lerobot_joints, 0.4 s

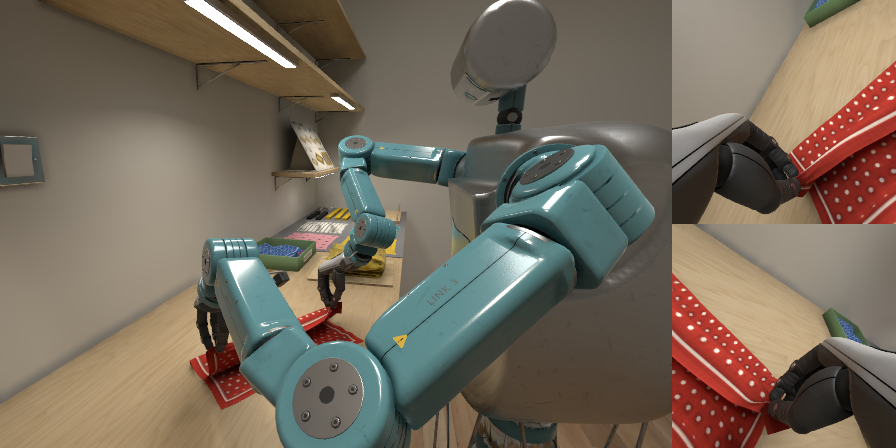R joints 108 13 -123 127 59 -93 153, 399 -104 861, 2 -1 -100, 83 -56 2, 0, tips 16 44 123, 22 56 124, 4 54 124. L joints 57 33 -51 97 49 -67 12, 565 125 868, 2 -1 -100, -81 59 -2, 1, tips 16 -41 122, 21 -56 125, 4 -59 124. Torso joints 270. Base. Camera 252 619 1220, 19 -96 -22, -98 -19 1
{"right_j1.pos": 107.9, "right_j2.pos": 13.0, "right_j3.pos": -123.2, "right_j4.pos": 126.7, "right_j5.pos": 58.8, "right_j6.pos": -93.5, "right_j7.pos": 153.3, "right_grip.pos": 0, "right_thumb_x.pos": 15.6, "right_thumb_y.pos": 43.7, "right_thumb_z.pos": 122.7, "right_index_x.pos": 21.7, "right_index_y.pos": 55.7, "right_index_z.pos": 124.5, "right_middle_x.pos": 4.3, "right_middle_y.pos": 54.5, "right_middle_z.pos": 124.0, "left_j1.pos": 57.5, "left_j2.pos": 33.3, "left_j3.pos": -51.4, "left_j4.pos": 97.3, "left_j5.pos": 49.3, "left_j6.pos": -67.3, "left_j7.pos": 12.1, "left_grip.pos": 1, "left_thumb_x.pos": 15.7, "left_thumb_y.pos": -41.1, "left_thumb_z.pos": 122.5, "left_index_x.pos": 20.9, "left_index_y.pos": -55.6, "left_index_z.pos": 124.5, "left_middle_x.pos": 4.4, "left_middle_y.pos": -59.3, "left_middle_z.pos": 124.4, "t1.pos": 269.9, "forward.pos": 0.0, "left.pos": 0.0, "turn_left.pos": 0.0}

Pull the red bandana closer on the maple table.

{"right_j1.pos": 100.4, "right_j2.pos": 9.7, "right_j3.pos": -122.1, "right_j4.pos": 125.4, "right_j5.pos": 54.7, "right_j6.pos": -101.1, "right_j7.pos": 156.5, "right_grip.pos": 0, "right_thumb_x.pos": 16.8, "right_thumb_y.pos": 51.7, "right_thumb_z.pos": 119.3, "right_index_x.pos": 20.4, "right_index_y.pos": 49.2, "right_index_z.pos": 122.4, "right_middle_x.pos": 4.4, "right_middle_y.pos": 52.6, "right_middle_z.pos": 123.1, "left_j1.pos": 52.4, "left_j2.pos": 37.6, "left_j3.pos": -52.0, "left_j4.pos": 101.2, "left_j5.pos": 47.3, "left_j6.pos": -61.1, "left_j7.pos": 13.3, "left_grip.pos": 1, "left_thumb_x.pos": 16.0, "left_thumb_y.pos": -41.3, "left_thumb_z.pos": 122.1, "left_index_x.pos": 21.3, "left_index_y.pos": -55.5, "left_index_z.pos": 123.9, "left_middle_x.pos": 4.4, "left_middle_y.pos": -59.2, "left_middle_z.pos": 124.4, "t1.pos": 270.4, "forward.pos": 0.0, "left.pos": 0.0, "turn_left.pos": 0.0}
